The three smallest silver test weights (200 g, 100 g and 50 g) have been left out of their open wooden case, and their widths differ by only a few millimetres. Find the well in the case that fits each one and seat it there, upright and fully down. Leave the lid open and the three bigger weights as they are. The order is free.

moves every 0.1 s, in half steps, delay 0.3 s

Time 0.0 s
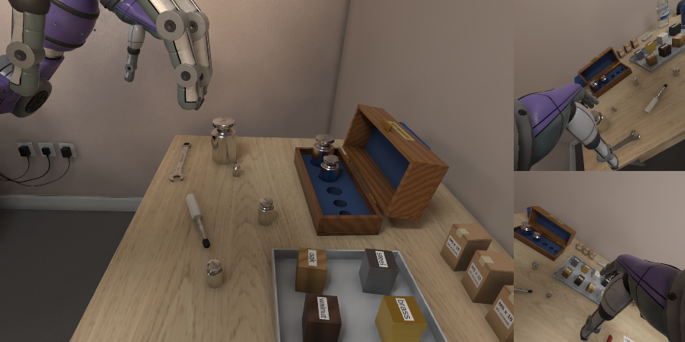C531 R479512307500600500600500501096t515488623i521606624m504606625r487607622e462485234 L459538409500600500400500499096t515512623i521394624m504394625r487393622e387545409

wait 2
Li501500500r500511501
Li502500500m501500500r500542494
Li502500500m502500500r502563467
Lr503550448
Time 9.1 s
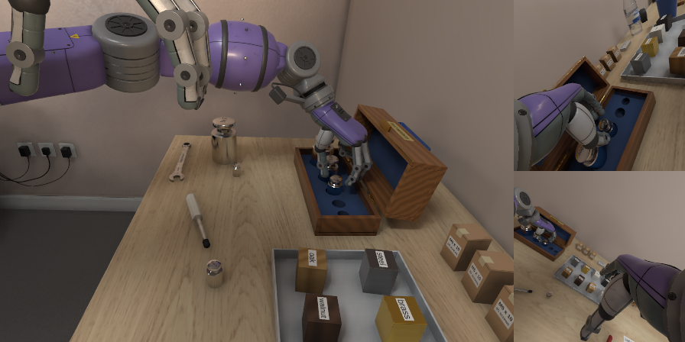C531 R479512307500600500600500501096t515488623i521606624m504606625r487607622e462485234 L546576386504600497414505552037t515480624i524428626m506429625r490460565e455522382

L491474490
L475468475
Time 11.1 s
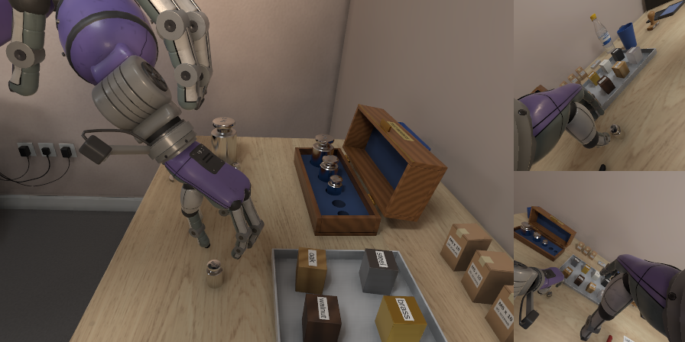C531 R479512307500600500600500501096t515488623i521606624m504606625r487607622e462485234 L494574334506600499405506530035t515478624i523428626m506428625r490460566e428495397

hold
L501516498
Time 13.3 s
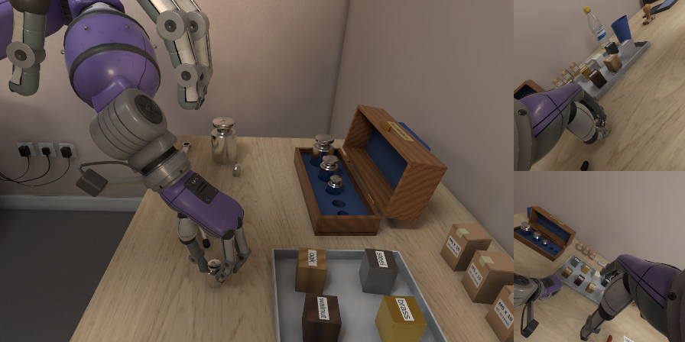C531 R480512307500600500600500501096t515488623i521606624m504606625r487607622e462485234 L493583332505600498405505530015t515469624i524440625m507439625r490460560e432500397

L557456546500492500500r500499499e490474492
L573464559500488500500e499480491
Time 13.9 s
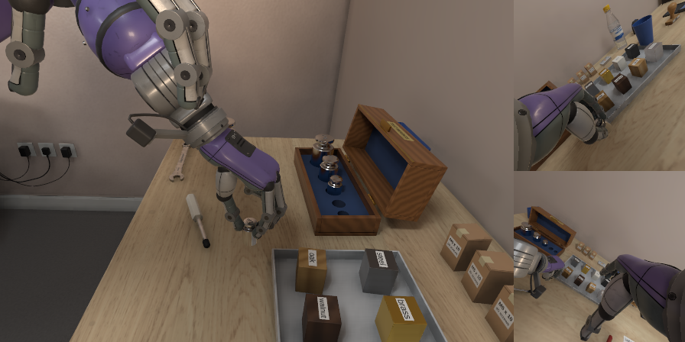C531 R479512307500600500600500501096t515488623i521606624m504606625r487607622e462485234 L507571343505600498403505523014t515469624i524440625m507439625r490458557e429493395

L584494570501488498500
L583496567501486498500
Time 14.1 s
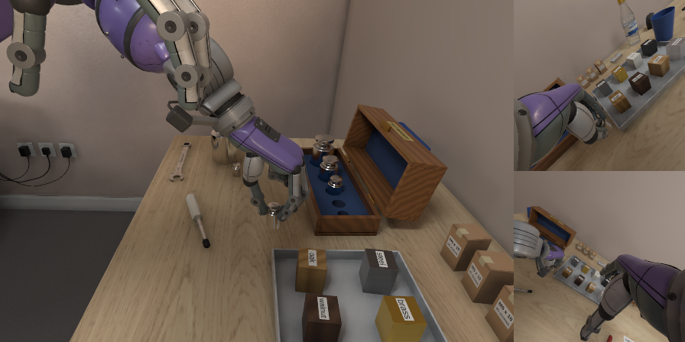C531 R480512307500600500600500501096t515488623i521606624m504606625r487607622e462485234 L516569350504600498402505518014t515469624i524440625m507439625r490457556e431492394

L579504566503486499500
L575512560503488499500
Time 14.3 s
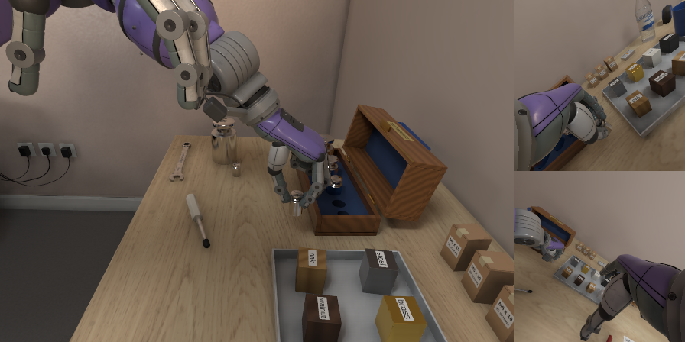C531 R480512307500600500600500501096t515488623i521606624m504606625r487607622e462485234 L525568358505600499401505514014t515469624i524440625m507439625r490457556e435492392

L559524547500490500500
L544532537
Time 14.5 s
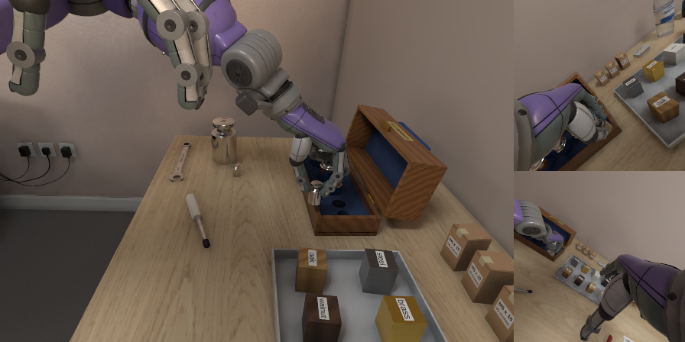C531 R479512307500600500600500501096t515488623i521606624m504606625r487607622e462485234 L534568365505600499401505509014t515469624i524440625m507439625r490457556e439495390

L526534521501496498500
L512528509
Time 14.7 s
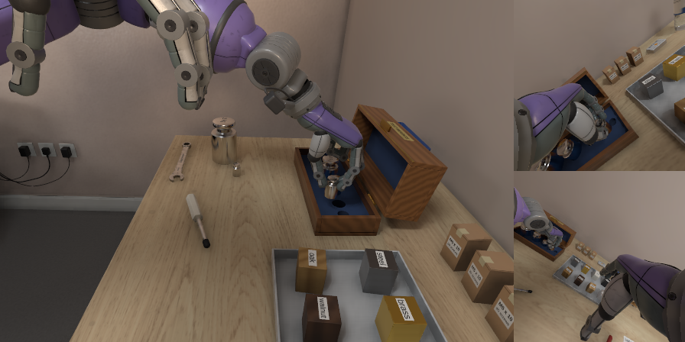C531 R480512307500600500600500501096t515488623i521606624m504606625r487607622e462485234 L541570371505600499400505505014t515469624i524440625m507439625r490457556e444499388

L501516503
hold
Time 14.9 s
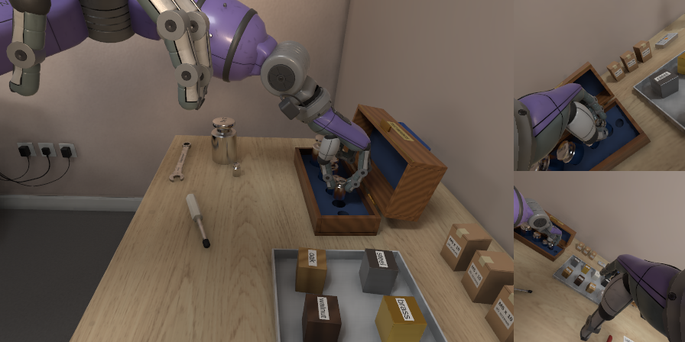C531 R480512307500600500600500501096t515488623i521606624m504606625r487607622e462485234 L545573374504600499400504503014t515469624i524440625m507439625r490457556e448504386

hold
hold
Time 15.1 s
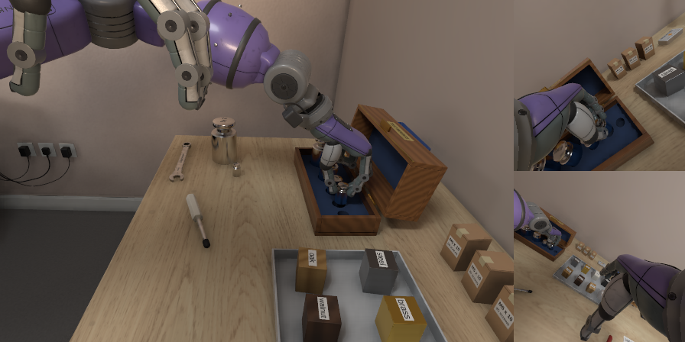C531 R480512307500600500600500501096t515488623i521606624m504606625r487607622e462485234 L546576375505600499400505503014t515469624i524440625m507439625r490457556e449506386

L500500500
L499500502
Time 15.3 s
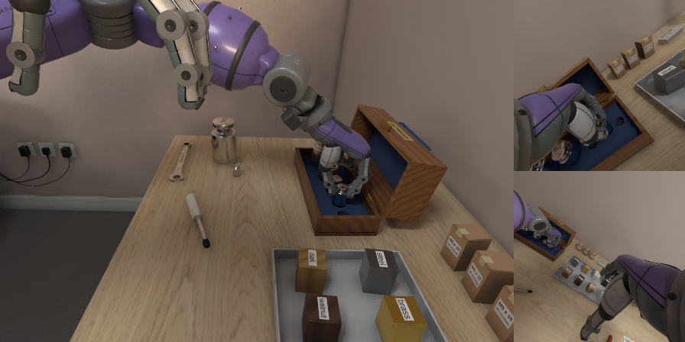C531 R480512307500600500600500501096t515488623i521606624m504606625r487607622e462485234 L546576375505600500400505503014t515469624i524440625m507439625r490457556e449506386

L499504502
L499508502
L500510500
L500510500
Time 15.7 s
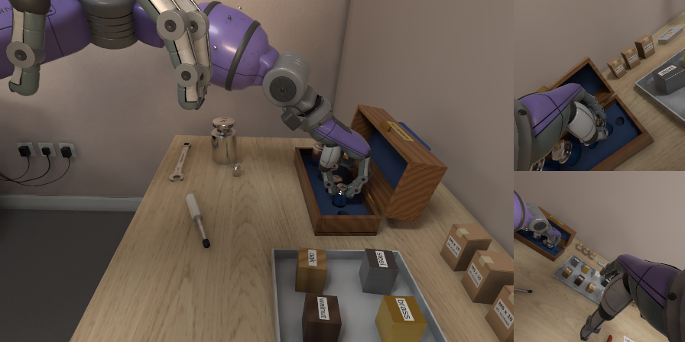C531 R480512307500600500600500501096t515488623i521606624m504606625r487607622e462485234 L546577375505600500400505503014t515469624i524440625m507439625r490457556e449506386

L500510500
L500512500
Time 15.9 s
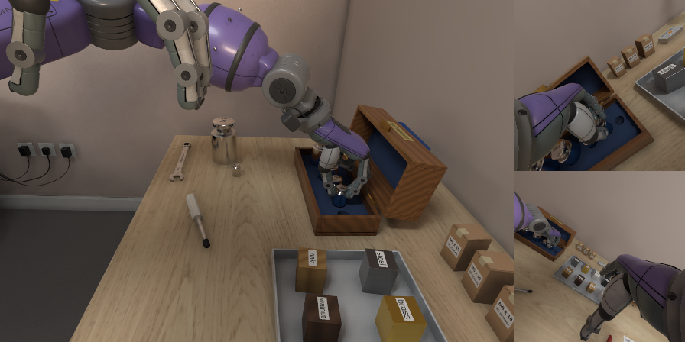C531 R480512307500600500600500501096t515488623i521606624m504606625r487607622e462485234 L546577375505600500400505502014t515469624i524440625m507439625r490457556e449506386

L500512500
L500510500
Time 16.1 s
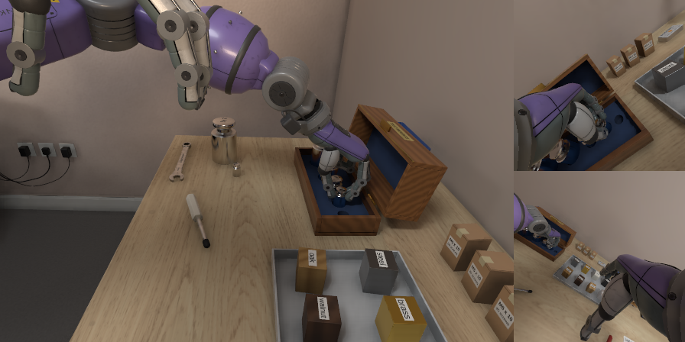C531 R480512307500600500600500501096t515488623i521606624m504606625r487607622e462485234 L546579375505600500400505502014t515469624i524440625m507439625r490457556e449507386

hold
hold
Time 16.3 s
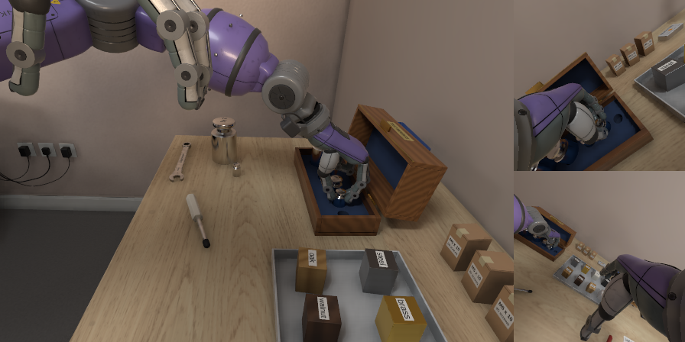C531 R480512307500600500600500501096t515488623i521606624m504606625r487607622e462485234 L546580375505600500400505502014t515469624i524440625m507439625r490457556e450508386

Lt502487496i498506498
L500500500t501494498i499503499m500503499
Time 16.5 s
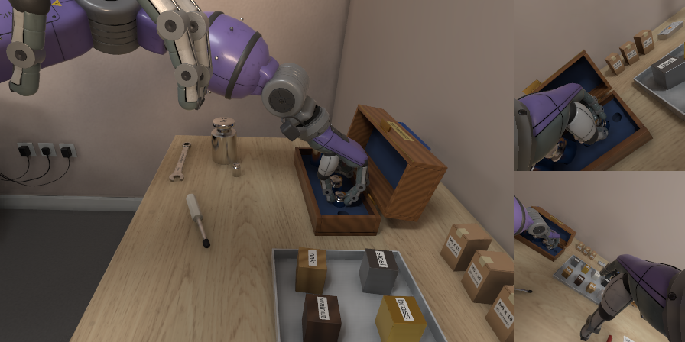C531 R480512307500600500600500501096t515488623i521606624m504606625r487607622e462485234 L546581375505600500400505502014t515469624i524440625m507439625r490457556e450508386

Lt499500500i501500500m500499500
Lt500501500i500499500
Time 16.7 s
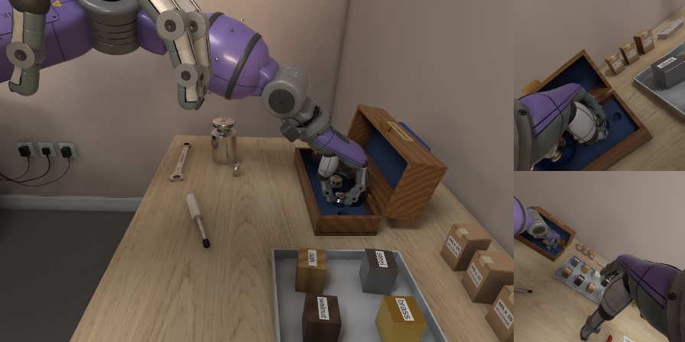C531 R480512307500600500600500501096t515488623i521606624m504606625r487607622e462485234 L546581375505600500400505502014t515469624i524440625m507439625r490457556e450508386

Lt500501500i500498500m500498500
Lt500502500i500498500m500498500
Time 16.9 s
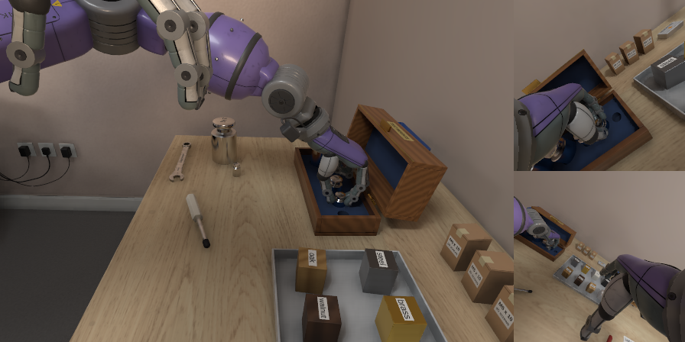C531 R480512307500600500600500501096t515488623i521606624m504606625r487607622e462485234 L546581375505600500400505502015t516469624i524440625m507439625r490457556e450508386

Lt500503500i500497500m500497500
Lt500506500i500494500m500495500r500502504
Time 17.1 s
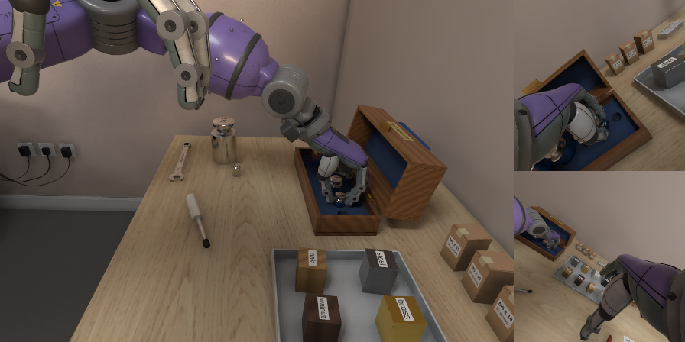C531 R480512307500600500600500501096t515488623i521606624m504606625r487607622e462485234 L546581375505600500400505502017t515470624i525439625m507438625r490457556e450508386

Lt500504500r500501505
Li499497500r500501505
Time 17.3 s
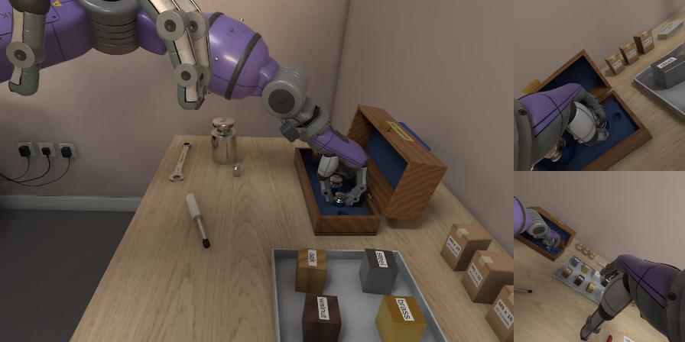C531 R480512307500600500600500501096t515488623i521606624m504606625r487607622e462485234 L546581375505600500400505502019t515471624i524437625m507436625r490457556e450508386

Lr500501506
hold
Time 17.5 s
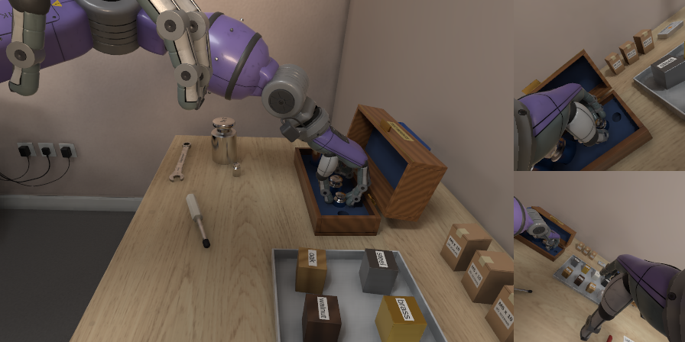C531 R479512307500600500600500501096t515488623i521606624m504606625r487607622e462485234 L546581375505600500400505502024t515474624i524435625m507434625r490458557e450508386

hold
L497482501r500500502
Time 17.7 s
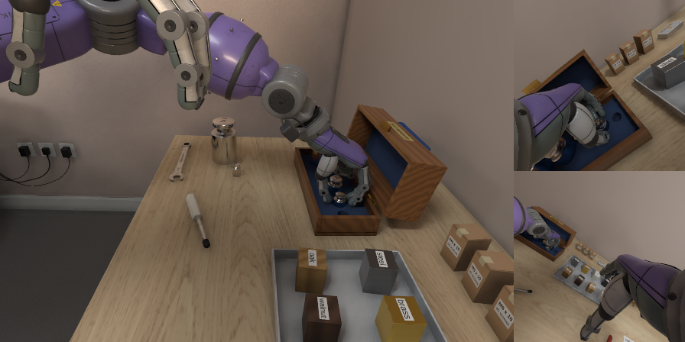C531 R480512307500600500600500501096t515488623i521606624m504606625r487607622e462485234 L546581375505600500400505502029t515476624i524432625m507432625r490458561e450508386

L491460505
L476444516500498500500t500499500
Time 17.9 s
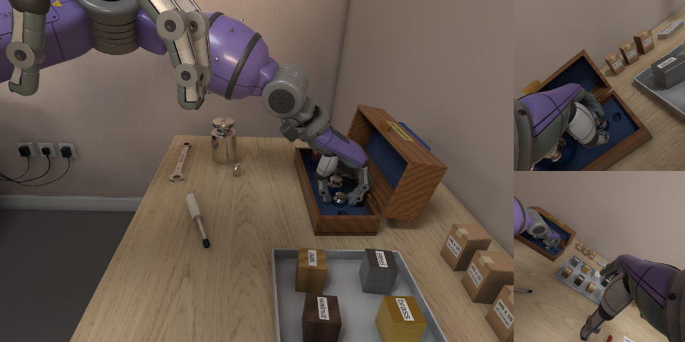C531 R479512307500600500600500501096t515488623i521606624m504606625r487607622e462485234 L546581375505600500400505502029t515476624i524432625m507432625r490460564e450508386

L456440530500496500500
L435452543500494500500
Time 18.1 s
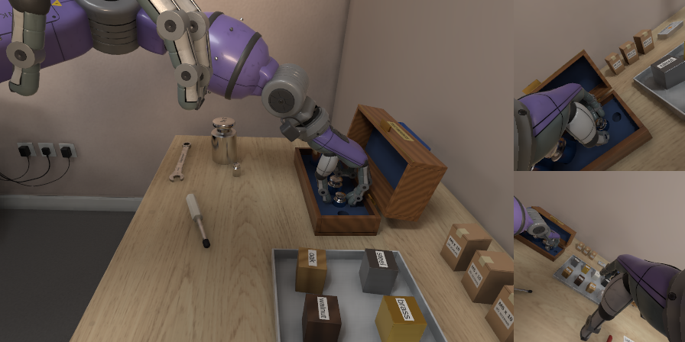C531 R480512307500600500600500501096t515488623i521606624m504606625r487607622e462485234 L546580375505600500400505502029t515476624i523432625m507432625r490460565e450507386

L422474551500494500500
L414496554499492502500
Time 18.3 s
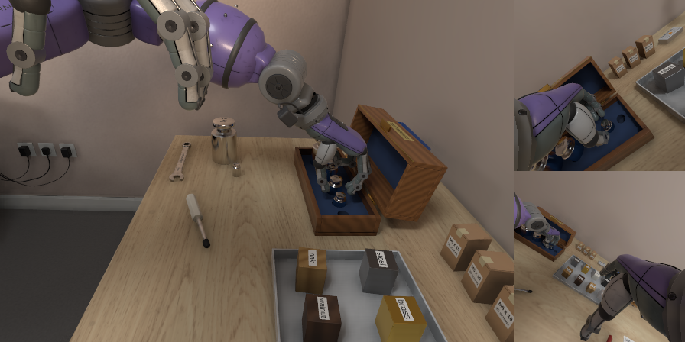C531 R480512307500600500600500501096t515488623i521606624m504606625r487607622e462485234 L544574377505600500400505502029t515476624i523432625m507432625r490460566e447504388

L416506555499492502500
L415514557499492502500
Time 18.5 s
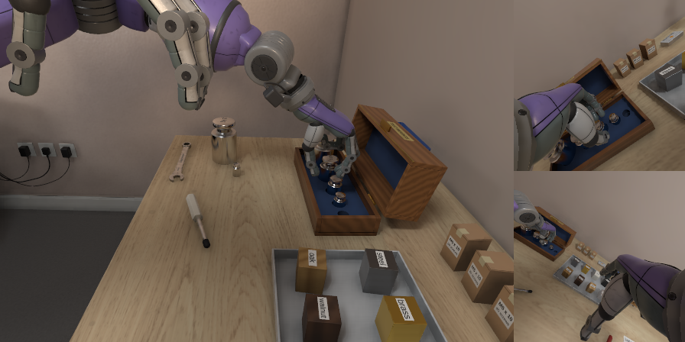C531 R480512307500600500600500501096t515488623i521606624m504606625r487607622e462485234 L537568381506600500400506500029t515475624i523432625m507432625r490460566e439501393

L414518554501494503500
L416520555501494503500
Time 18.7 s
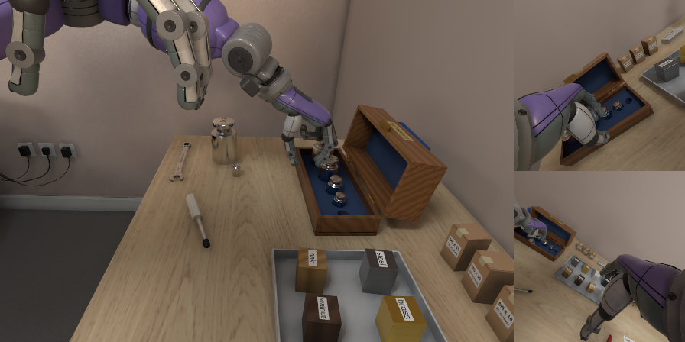C531 R479512307500600500600500501096t515488623i521606624m504606625r487607622e462485234 L528568387506600500400506497028t515475624i523432625m507432625r490460566e430500398

L418522556499494502500
L430522545499494502500
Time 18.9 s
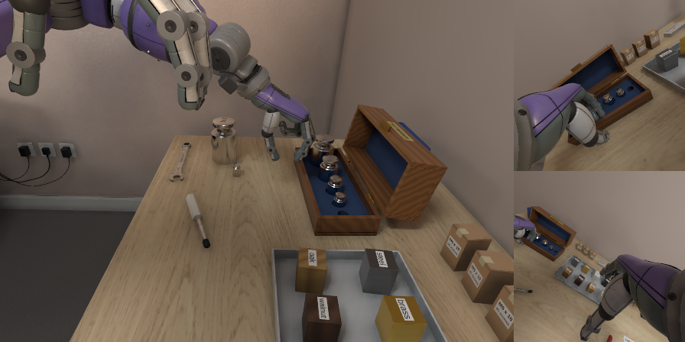C531 R480512307500600500600500501096t515488623i521606624m504606625r487607622e462485234 L519569393506600500400506494028t515475624i523432625m507432625r490460566e420503404

L444522534
L458522524501498503500
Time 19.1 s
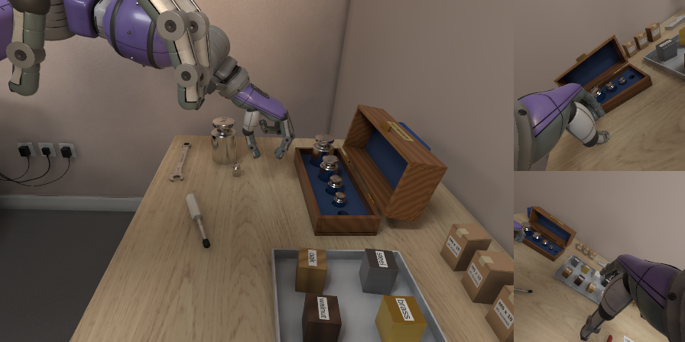C531 R480512307500600500600500501096t515488623i521606624m504606625r487607622e462485234 L510571399506600501401506492028t515475624i523432625m507432625r490460566e410510409

L471520519
L487512512
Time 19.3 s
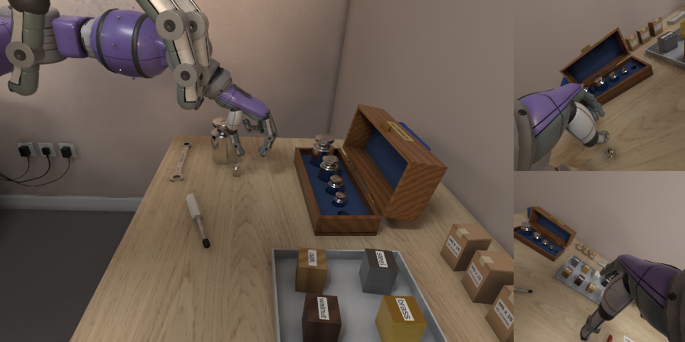C531 R479512307500600500600500501096t515488623i521606624m504606625r487607622e462485234 L502573404506600500401506490028t515475624i523432625m507432625r490460566e401524412

hold
hold
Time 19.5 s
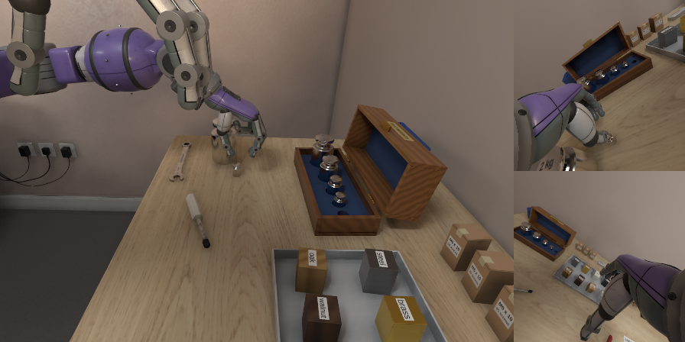C531 R480512307500600500600500501096t515488623i521606624m504606625r487607622e462485234 L498575407506600500401506489028t515475624i523432625m507432625r490460566e397538411

hold
L499514497
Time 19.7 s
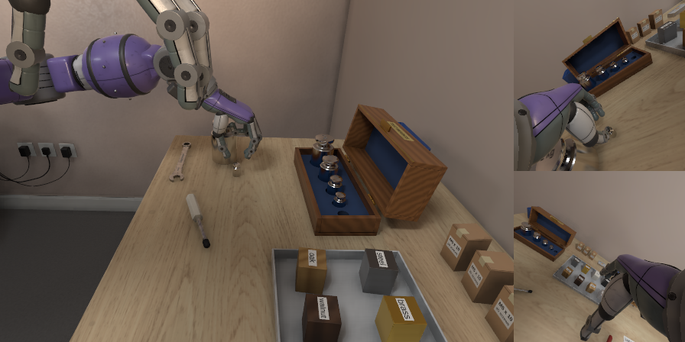C531 R479512307500600500600500501096t515488623i521606624m504606625r487607622e462485234 L496577408505600500401505489028t515475624i523432625m507432625r490460566e396541411

L497526497t500498500i500502500m500502500
L498532499t500496500i500505500m500505500
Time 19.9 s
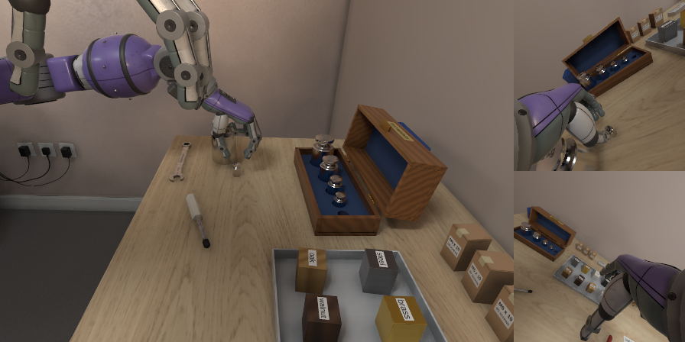C531 R480512307500600500600500501096t515488623i521606624m504606625r487607622e462485234 L496577408505600501401505489028t515475624i523432625m507432625r490460566e396541411

L499526502t500496500
L500518500t500496500i500505500m500505500
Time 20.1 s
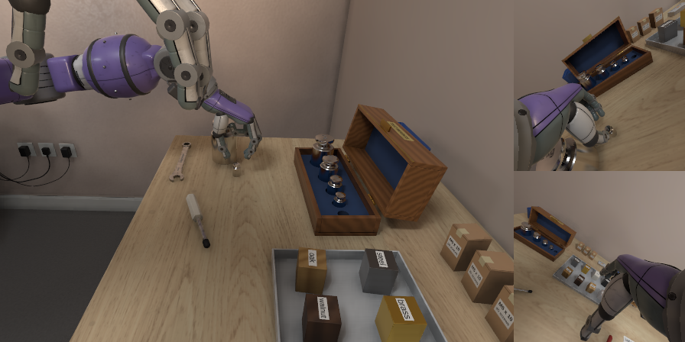C531 R479512307500600500600500501096t515488623i521606624m504606625r487607622e462485234 L496578408505600501401505489028t515475624i523432625m507432625r490460566e396541411

Lt500496500i500505500m500505500
Lt500496500i500505500m500505500
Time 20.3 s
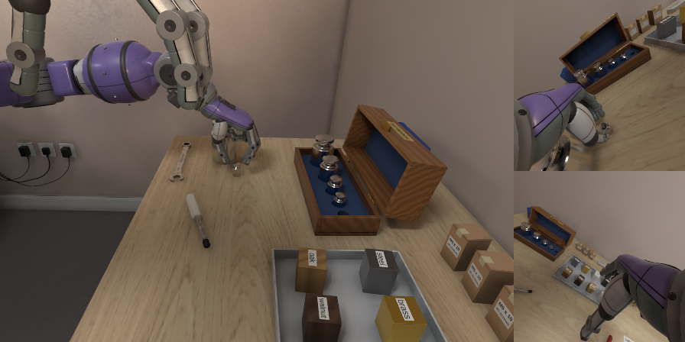C531 R479512307500600500600500501096t515488623i521606624m504606625r487607622e462485234 L496581408505600501401505489025t515473624i523434625m507434625r490460566e395543410

Lt500496500i500505500m500505500
Lt500496500i500505500m500505500
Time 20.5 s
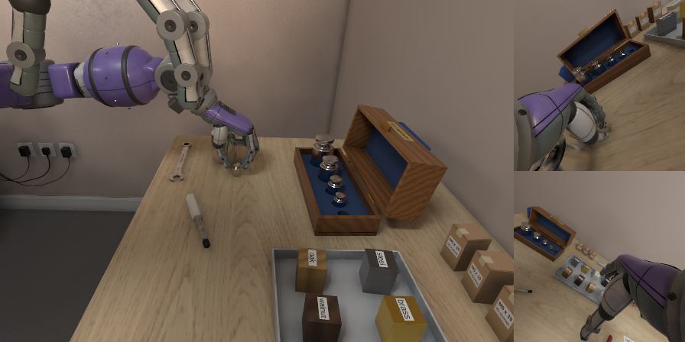C531 R480512307500600500600500501096t515488623i521606624m504606625r487607622e462485234 L496583408505600501401505489019t515471624i523437625m507437625r490460566e395543410

Lt499501500i500505500m500501500
Lt500498499i500501499m499501499
